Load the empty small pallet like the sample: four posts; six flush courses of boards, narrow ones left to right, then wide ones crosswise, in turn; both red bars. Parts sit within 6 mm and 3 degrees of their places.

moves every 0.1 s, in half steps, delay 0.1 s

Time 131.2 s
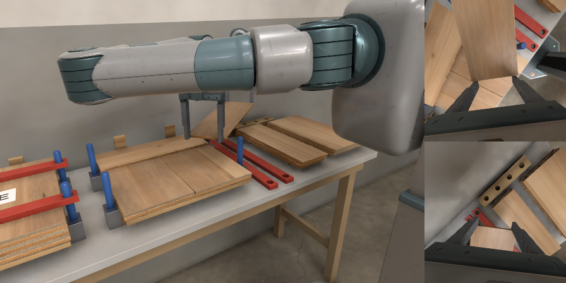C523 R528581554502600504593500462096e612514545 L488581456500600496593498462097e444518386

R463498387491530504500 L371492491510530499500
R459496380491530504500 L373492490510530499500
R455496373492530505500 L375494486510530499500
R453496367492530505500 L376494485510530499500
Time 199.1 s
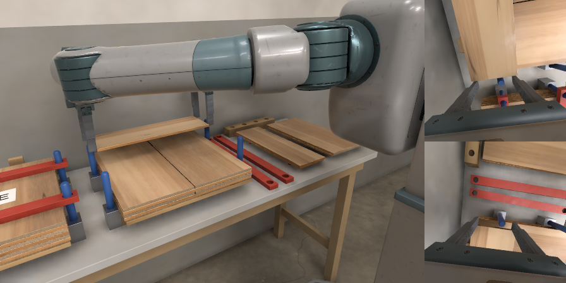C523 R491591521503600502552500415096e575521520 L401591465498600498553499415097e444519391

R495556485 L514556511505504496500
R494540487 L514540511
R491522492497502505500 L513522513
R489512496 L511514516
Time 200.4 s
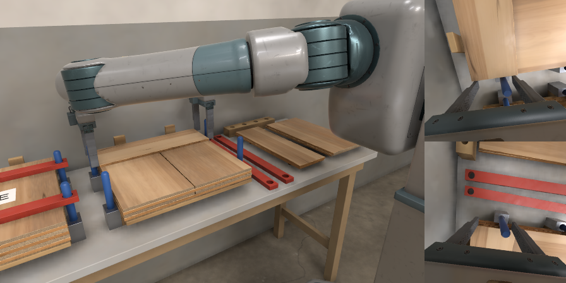C523 R492601522501600500552500414096e577526521 L399601466500600500551500414096e444523394

R508404502 L500402496
R513388501 L510386499
R545408515500498500500 L546408509500498500500
R581442532500496500500e570486563 L588442517500494500500
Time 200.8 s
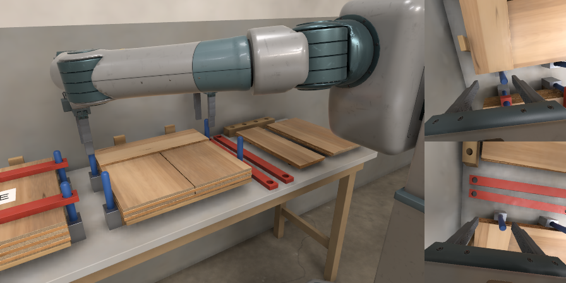C523 R493585522500600500552500414096e580517525 L399585466500600500551500414096e444517392

R609478548500492500500e596506578 L622476522500492500500
R613492556498490499500 L634490521500490500500
R610500558498486499500 L638498515498486499500e500502484
R600500559498484499500 L639500508499484497500e500498488
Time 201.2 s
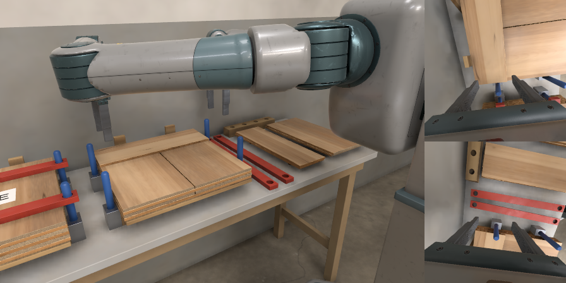C523 R511580531500600501556500417096e598517539 L419580470499600500555501417096e444516387

R591500561498480499500 L639500501499480497500
R587500566498478499500 L640500499501478498500
R578498568500476500500 L639500497501476498500
R571500568500474500500 L640500495499474497500
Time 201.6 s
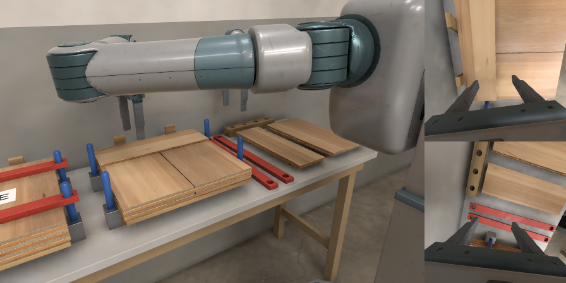C523 R526581542500600500565500424096e613518547 L443581470499600500565501424096e444516385

R562500567501472498500 L640500492499472497500
R554500565501472498500 L641500491499470497500
R548498564501470498500 L639500490501468498500
R542498562500470500500 L639500490499468497500e500504542
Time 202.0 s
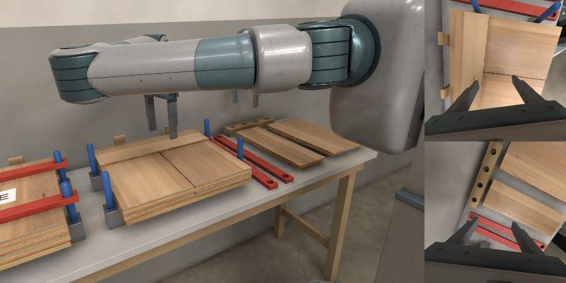C523 R537581554500600500577500436096e622517550 L466581469499600500577501436096e444517388

R536498561500468500500 L639500490499468497500e502502555
R531500558500468500500 L640500492499468497500
R524500554500466500500 L640500492499466497500
R519498551500466500500 L640500495499466497500
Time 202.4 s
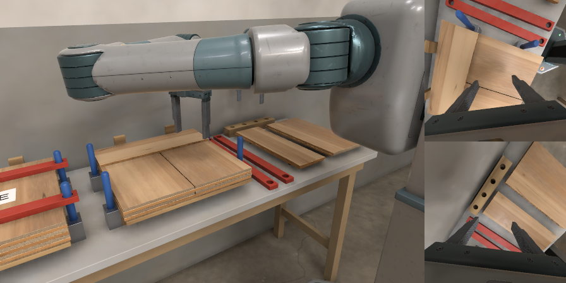C523 R542581565500600500588500453096e627517552 L490581468499600500588501452096e444518398

R514498548500464500500 L640500495498464499500
R509498543502464501500 L639500497500464500500
R504500540502464501500 L639500501500464500500e536510631
R502498536502464501500 L638500503501464498500e547508635
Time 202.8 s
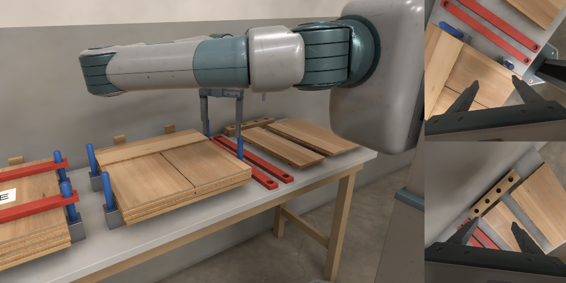C523 R544581573500600500596500473096e627516552 L514581467499600500596501472096e449520419

R498498531500464500500 L638498507499462497500e561506643
R495498527500464500500 L637498509499462497500
R492498521502464501500 L636498514499462497500
R490498517502462501500 L636500518500462500500
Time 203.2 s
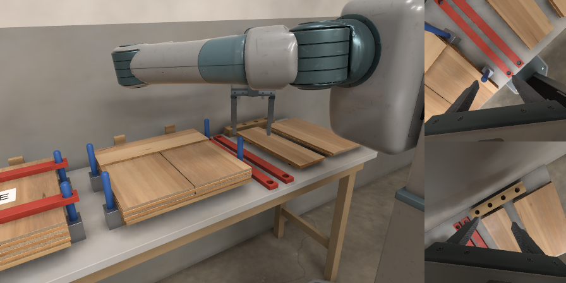C523 R544581579500600499600500495096e624516551 L538581469500600500600500495096e461521445

R488498512502462501500 L637500521500462500500
R486498508500462500500 L635500524500460500500
R485498502500462500500 L632500528501460498500
R483502497500460500500 L629502533501460498500e619504597
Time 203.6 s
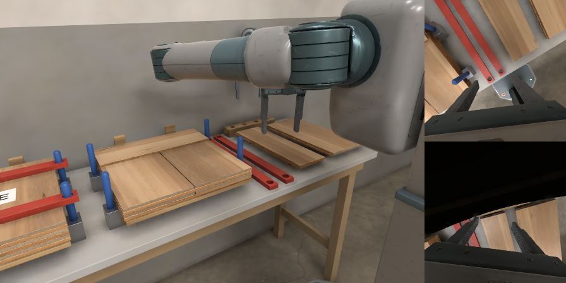C523 R541582581500600500598500518096e620515550 L561582473499600500598501518096e481523468

R484512493502460501500 L627512536501460498500
R486528489502462501500 L623526540501462498500
R489552487503466499500 L610554538501466498500
R492576486501472498500 L592576534501472498500
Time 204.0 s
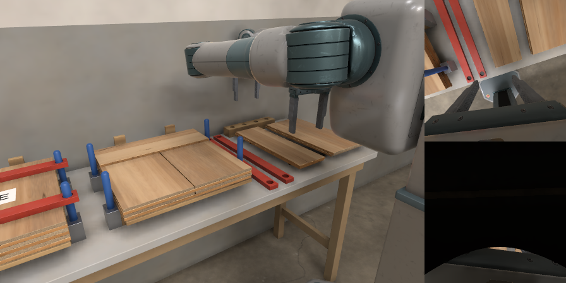C523 R539585580500600500591500541096e618518549 L583585480499600499591501541096e502526482

R494596487500480500500 L565596524501480498500
R496602491500488500500 L537604515501488498500
R497588493 L515590506503494499500
R498564496 L504566500
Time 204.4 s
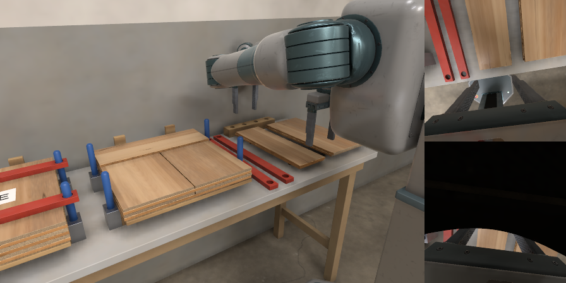C523 R538601579500600500586500551096e616527547 L594601484500600499586501551096e511538483

R499532497 L501534498
L499514497
R501500498
hold
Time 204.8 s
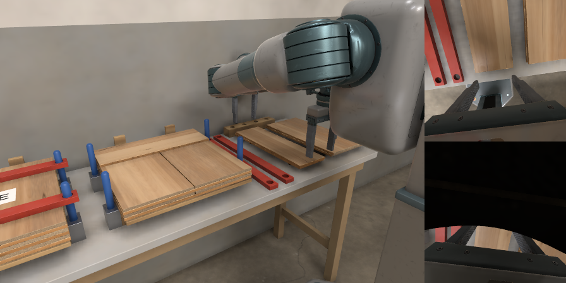C523 R537608579500600500586500552096e616529547 L595608484500600500586500552096e511542482

hold
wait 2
R507500488 L504504493
R514506476 L507510488
R527514458 L510516483
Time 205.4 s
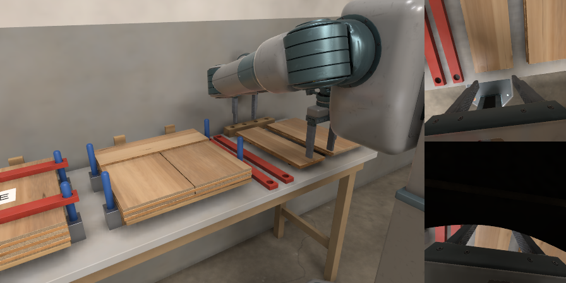C523 R538608578500600500586500552096e617530547 L595608484500600500586500552096e511542482

R534524446 L509518482
R534536446 L507520484
R529546455 L504522489
R516546472 L502524492
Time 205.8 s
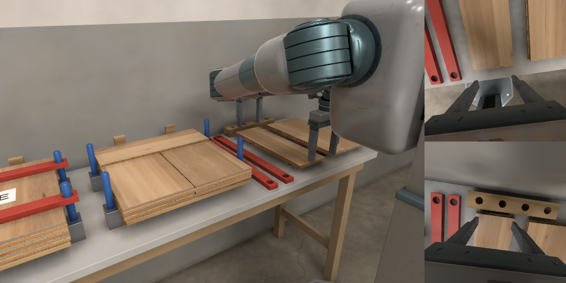C523 R543613570500600501586500552096e626533549 L597612481500600500586500552096e513545482

R508538486 L500522496
R502524492 L499514497
R502512492
R509512485
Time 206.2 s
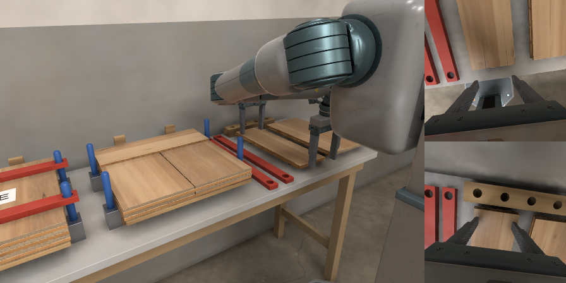C523 R545618568500600500586500552095e627535549 L597615481500600500586500552096e513547481

R514512476
R518512469
R519512467 L501498498
R515510479
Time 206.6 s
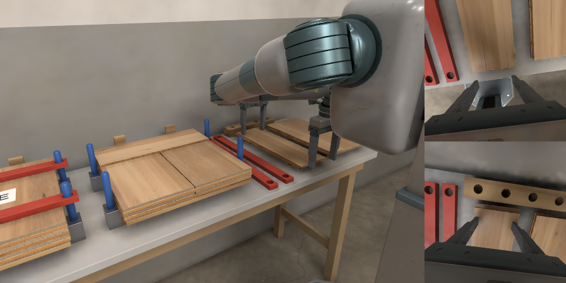C523 R546618564500600500586500552095e630536550 L597615481500600500586500552096e513547481

R509506489
R505496496
R501488498
R491482515
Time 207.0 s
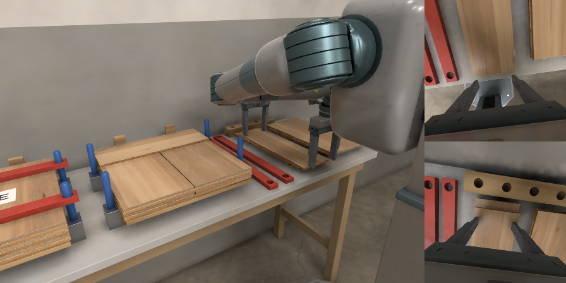C523 R548618562500600500586500551096e631536550 L597616481500600500586500552096e513547481

R477480535
R466486550
R465494556
R470498547
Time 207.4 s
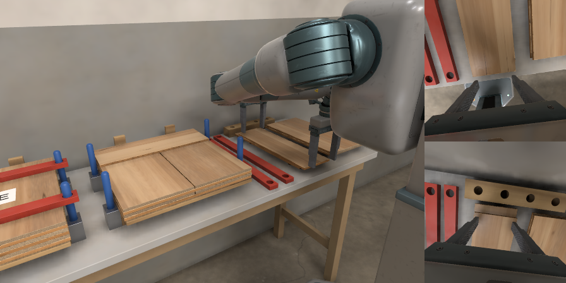C523 R544615569500600500586500552096e624534549 L597615481500600500586500552096e513547481

R480498534
R489498519
hold
hold
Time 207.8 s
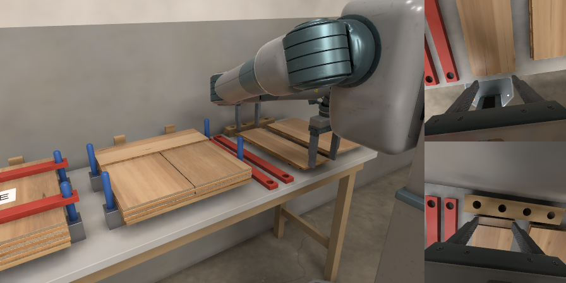C523 R540615575500600500586500552096e620534547 L597615481500600500586500552096e513547481

R499498497
hold
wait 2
R499510497 L499512497
R500522496 L499524497
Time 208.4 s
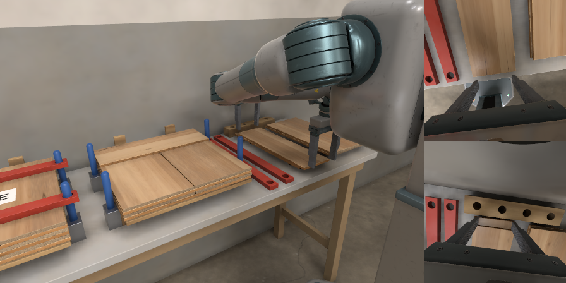C523 R540616575500600500586500552096e620534547 L597616481500600500586500552096e513548481

R501524494 L498526499
R505518491 L496518502
R506508490 L495508509
R509502485 L493502512
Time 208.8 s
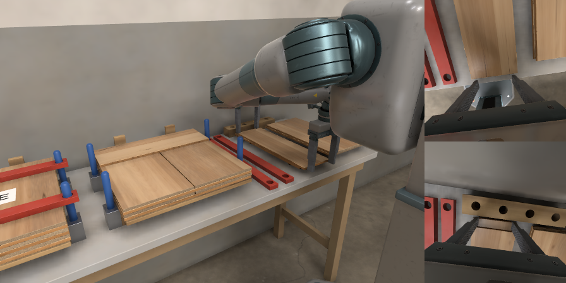C523 R541620574500600500586500552096e620536547 L596620481500600500586500552096e512550480

R511498478 L490498517
R513496475 L486498520
R513498475 L485498521500500500500
hold
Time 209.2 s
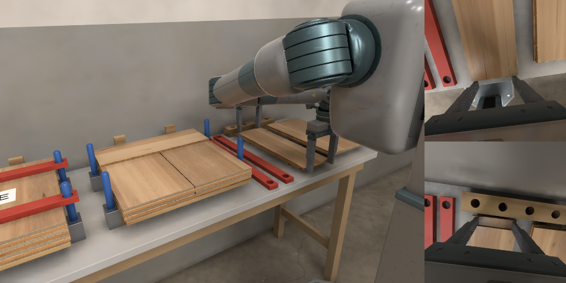C523 R542619573499600503586500551096e623536548 L596620482501600497586500551096e511550479

hold
hold
R508488475 L485482521
R508468475 L485464521e494464510
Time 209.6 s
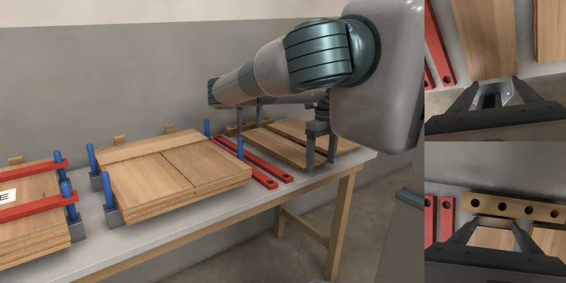C523 R542619573498600504586500551096e624535548 L596619482502600496586500551096e511550479

R508434475 L484428523
R509408473 L485400521
R509384473 L485378521
R508374475 L482368519
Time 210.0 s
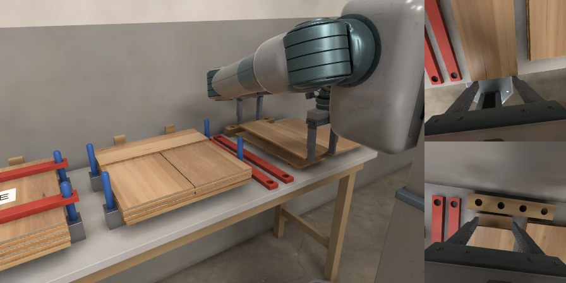C523 R542604573498600504586499551096e625527550 L596605482502600496586500551096e511540482

R506372478490502497500 L465366516510502503500
R501382482490506497500 L443374510510506503500
R493410484490514497500 L410404502510514503500
R487442487490520497500 L382436495510520503500
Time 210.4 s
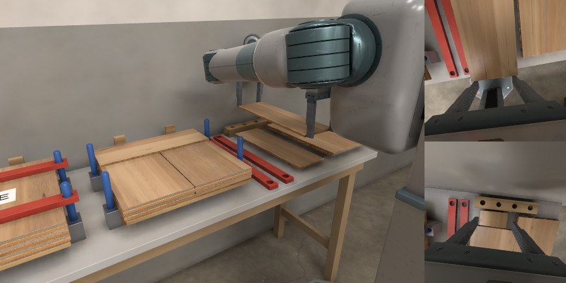C523 R541583575498600505589500546096e625516551 L590584481502600496589500546096e505527483

R483472485489524496500 L362466493510524503500
R482490483489526496500 L354482492510526503500
R483498478490528497500 L354490492510528503500
R484502472490528497500 L355494493511528504500
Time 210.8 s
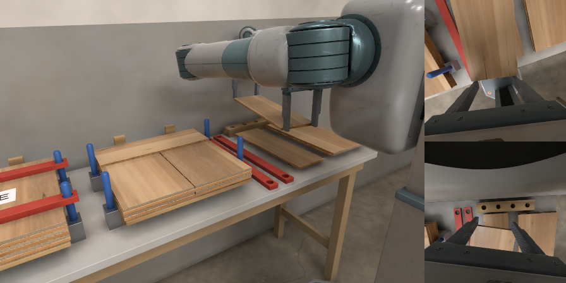C523 R537580577499600504596500529096e620514550 L567581476502600495596500528097e483524470

R481500465491526499500 L357494494512526503500e374482376
R480500460491526499500 L359494495512526503500
R480500455491526499500 L358494497511526502500
R479500450489526498500 L360492496511526502500
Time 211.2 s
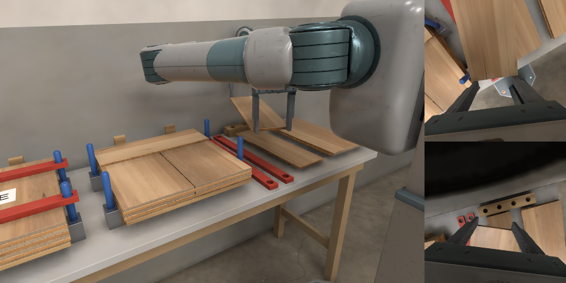C523 R534580576499600505600500509096e616514548 L543581471501600495600499509097e463522448

R477502445489526498500 L360492496511526502500
R476502439490526501500 L362494497511526502500
R476500435490526501500 L364494498511526502500e442488351
R475500429492526502500 L365494496511526502500e452486353
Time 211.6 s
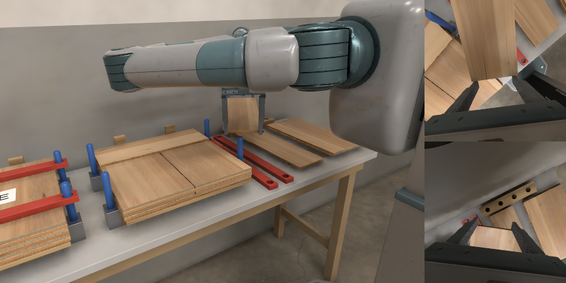C523 R531580572500600504599500489096e614514547 L519581466501600495599499489097e450521422

R473500421492528502500 L366492495511528502500e462484356
R471502415492528502500 L367494493512528500500e474488364
R468498409492528502500 L369494494510528499500
R467498403491528504500 L371494493510528499500
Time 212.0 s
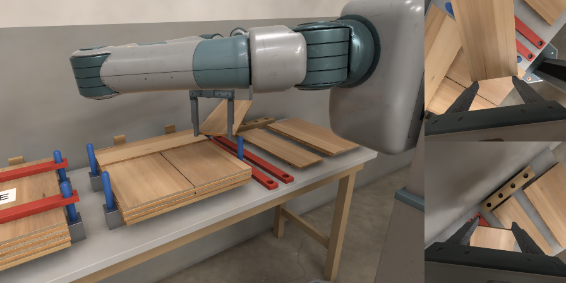C523 R528581563501600504595500469096e611515546 L495581462500600496595498469097e444518397

R464496397491528504500 L372492492509528501500
R463498390491528504500 L373492490509528501500
R461498381491528504500 L375494486510530499500
R459498373491530504500 L376494485510530499500e506488427
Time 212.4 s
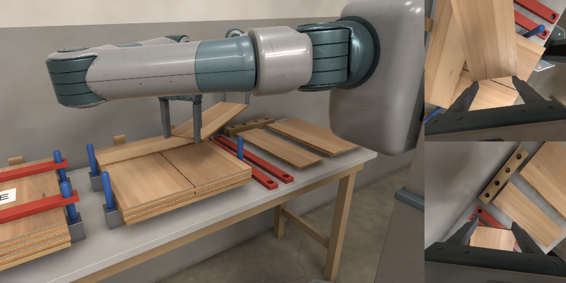C523 R524581549502600504587500451096e607516545 L471581457500600496587498451097e444517379

R457496365491530507500 L379494481510530499500
R454496359491530507500 L380494480508530498500
R451496352491530507500 L384494475508530498500
R449496347491530507500 L391494472507530500500
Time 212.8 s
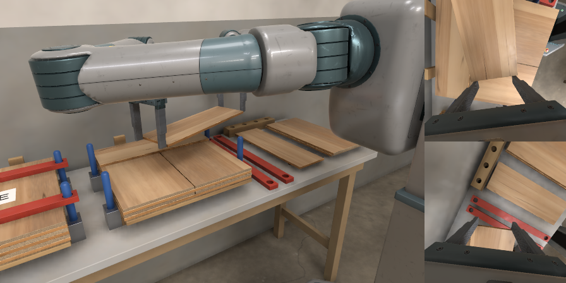C523 R518581530503600503575500434096e601516541 L448581450500600497575498434097e445516367

R447496343493530508500 L397494469507530500500
R450494342493528508500 L407496468507530497500
R450494349493526508500 L421496469507528497500
R453494360493524508500 L434496470505524496500
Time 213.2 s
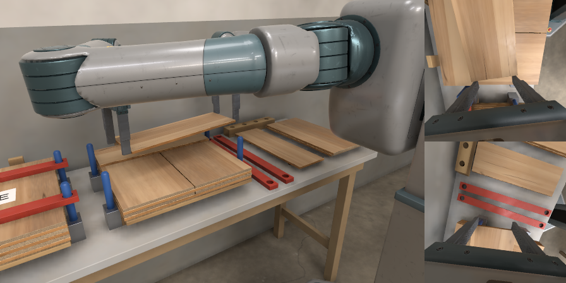C523 R512581507503600503561501421096e590517534 L428581442498600497561499421097e447515360

R459494385493520508500 L456494481505520496500
R466494412493514508500 L476494490505516496500
R474494445493508508500 L499496502
R481494465 L513496510
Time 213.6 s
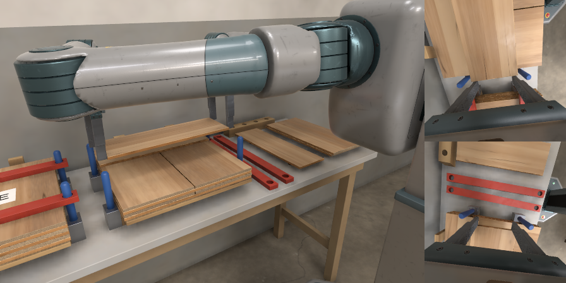C523 R508582493504600503553501415096e583517528 L418581437498600498553499415097e448515358

hold
R483494481493502508500
hold
hold
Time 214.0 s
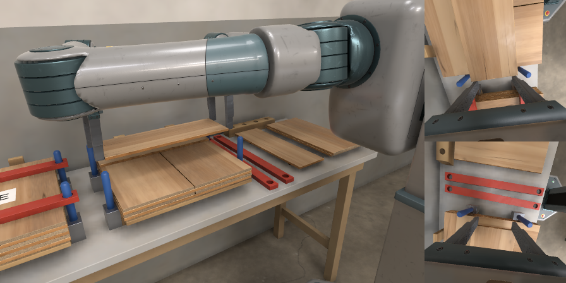C523 R508582493504600503553500415096e582518528 L418581437497600497553499415097e448515358

hold
hold
R485502482 L523506516
R488516481 L523518516
R490538482 L521540515
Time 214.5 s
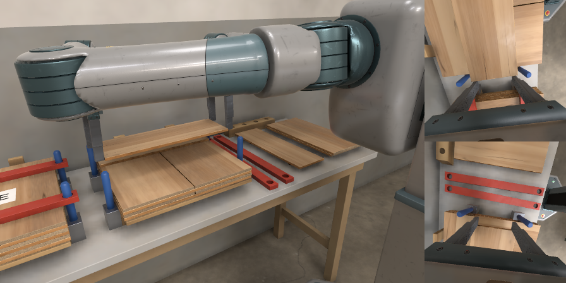C523 R508583493504600503553500415096e582518528 L418583437497600497553499415097e448515358

R491556483 L520558514506504494500
R492566486 L517570515e498510508
R494568487 L516570512
R494554487496502507500 L516556512
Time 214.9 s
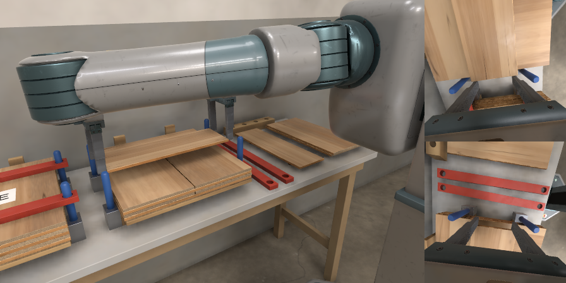C523 R508594493503600502552500415096e583525528 L418594437498600498552499415097e448517358

R493538489 L514540511
R490522494 L512524514
R488514497 L510514518
R488508497 L510508518
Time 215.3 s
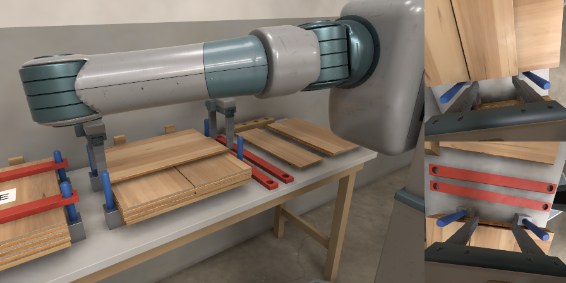C523 R508601493502600502552500414096e584529527 L417600438498600498552500415097e447518359

R489504496 L512506514
hold
hold
hold
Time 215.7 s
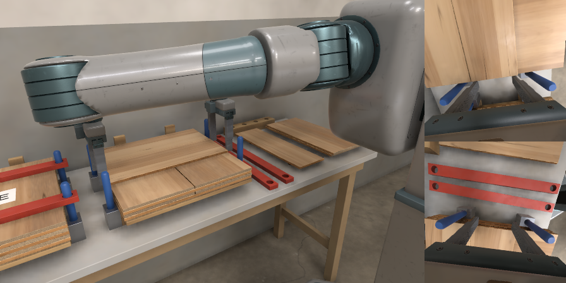C523 R508602493502600501552500414096e584530527 L417602438498600499552500415097e447519360

R504492498 L503496502
R514486504 L495490497
R516462505 L491464495
R512434507e509472512 L492432493
R507400504e504456509 L500398500
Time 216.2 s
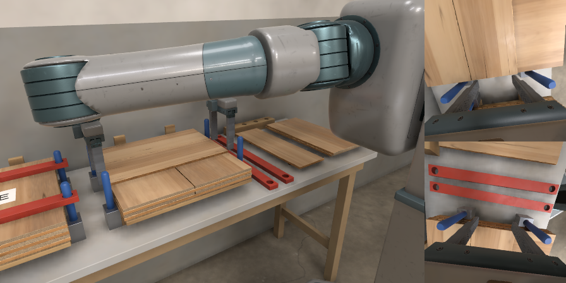C523 R509598494500600500552500414096e586527530 L416599438500600500551500414096e447518359

R512386512e503440511 L510384506
R534408541500498500500e531450530 L538408534500498500500
R559448577500496500500 L566448560500496500500
R576482603498492499500 L590480579498492499500
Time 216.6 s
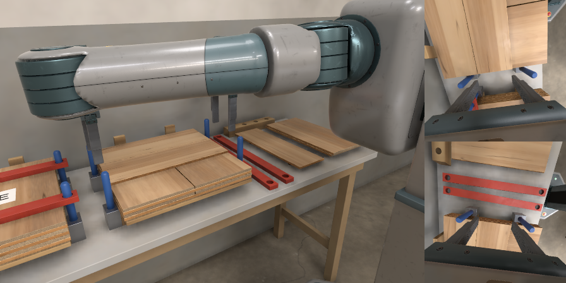C523 R512581498500600501552500415096e592519535 L419582441500600500552500415096e447514361

R579496617500488500500 L602494579498488499500
R577498618500484500500 L610498570498484499500
R573498616500482500500 L615500557500482500500
R570498616500478500500 L622498549502478501500
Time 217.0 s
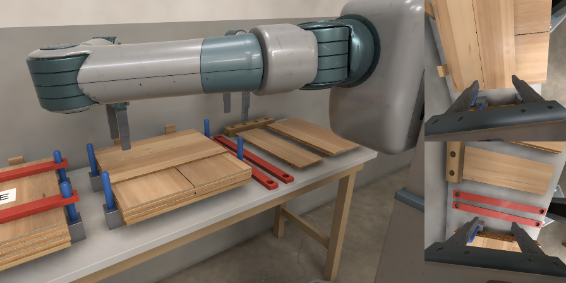C523 R525581519500600500558500419096e609518545 L436581455500600499558499419096e445516371

R567500619501474498500 L629498542501474498500
R559500619501470498500 L635498536501470498500e494502552
R553500615501470498500 L639500529501468498500
R545500608500468500500 L638500522501466498500
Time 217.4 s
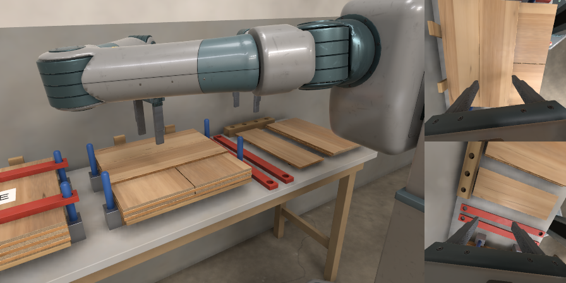C523 R536581539500600500571500429096e622518550 L458581462499600500571500429096e444517379

R540500601500466500500 L640500516501466498500
R531498593502464501500 L640498511499464497500
R525498587502464501500 L641498509498464499500
R520498580502464501500 L642498508498464499500
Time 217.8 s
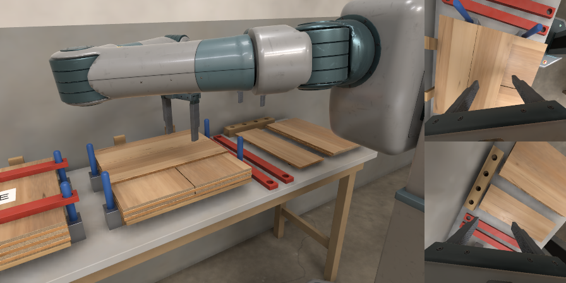C523 R542581557500600500584500445096e628517552 L483581465500600500584500446096e444518392

R517500573500462500500 L642500508501464498500e514512606
R511500564502462501500 L642500508501462498500e519510613
R505500559502462501500 L640498507501462498500e525508622
R500498551503462499500 L641498509499460497500e539512637
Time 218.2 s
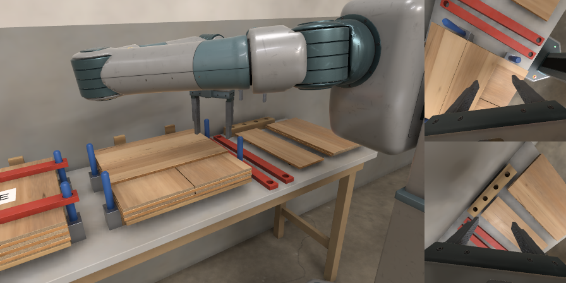C523 R545581570500600499594500466096e628516552 L507581467499600500594500465096e447520412

R498498546503462499500 L640498511498460499500e547510644
R494498538502462501500 L639498513498460499500
R492498533502462501500 L641500514500462500500
R490498524500462500500 L641500517501462498500
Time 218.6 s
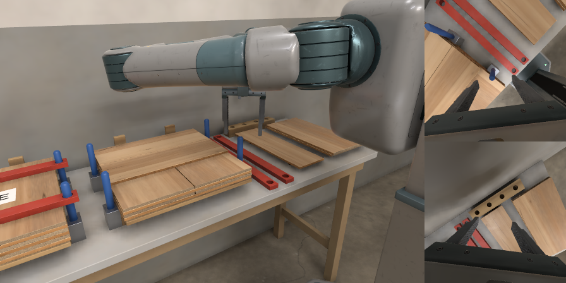C523 R544581578500600500599500489096e625516551 L531581469499600499599500489096e457522438

R490498520500460500500 L640500518501460498500
R487498513500460500500 L638498522501460498500
R486498508502460501500 L637498524501460498500
R486498501502460501500 L637500528501460498500e622506612
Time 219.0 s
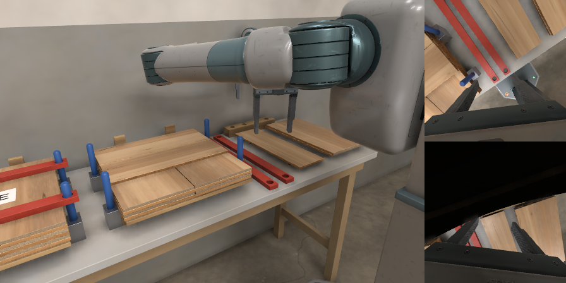C523 R542582582500600499599500513096e620515550 L555581473500600500599500512096e476524463

R486502496502460501500 L635504531501458498500e623506599
R486514489500460500500 L632516537500460500500
R488532486500462500500 L626532538501462498500
R490560485500468500500 L610560535501466498500
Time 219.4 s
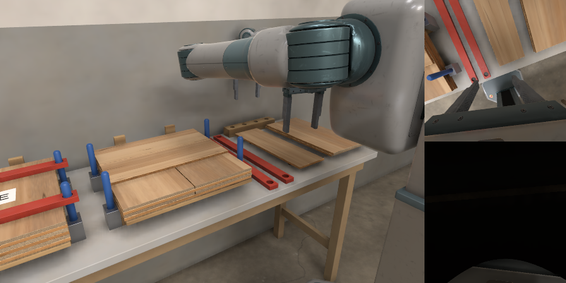C523 R539583581500600500593500537096e618516549 L579583479499600500593501536096e499526480

R493586484502474501500 L588584532501472498500
R495606485500482500500 L559604521501480498500
R496608491502488501500 L532610512
R499592495 L511596504
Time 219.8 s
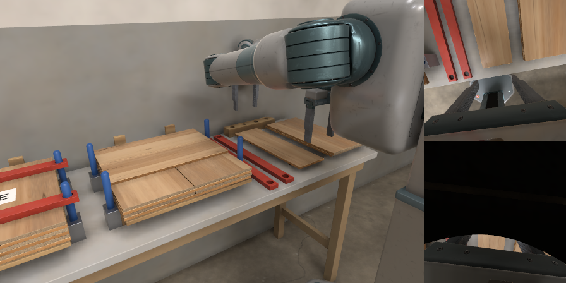C523 R538598579500600500586500551096e617525548 L594598484500600499586501551096e511538483

R500566496 L503570499
R500536496 L499538497
hold
hold
